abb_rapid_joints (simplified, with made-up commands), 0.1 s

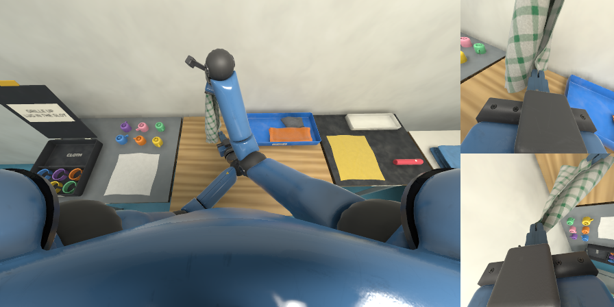R joints -31 40 106 -8 -109 129, 611 69 1197, 58 19 -79, -80 28 -53, 2. L joints -43 2 89 -78 -66 85, 550 48 951, 91 38 -18, 39 -92 1, 2. Torso joints 722. Base. Head 0 63. Camera 93 -1 1627, 45 0 -89, 0 -100 0
T_ROB_R: MoveAbsJ [-31.1,39.9,106.2,-8.4,-108.7,128.6], v10, fine, tool0;
T_ROB_R: g_MoveTo 2.0;
T_ROB_L: MoveAbsJ [-43.3,1.8,88.9,-78.3,-66.4,85.3], v10, fine, tool0;
T_ROB_L: g_MoveTo 1.7;
Set_torso [721.6];
Set_base [0.0,0.0,0.0];
Set_head [-0.1,63.0];

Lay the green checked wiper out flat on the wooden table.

T_ROB_R: MoveAbsJ [-30.8,44.6,96.0,-9.8,-105.6,132.0], v500, fine, tool0;
T_ROB_R: g_MoveTo 0.0;
T_ROB_L: MoveAbsJ [-41.0,-3.0,100.9,-70.3,-66.6,73.4], v500, fine, tool0;
T_ROB_L: g_MoveTo 0.2;
Set_base [0.1,0.2,0.0];
Set_head [-0.2,62.9];
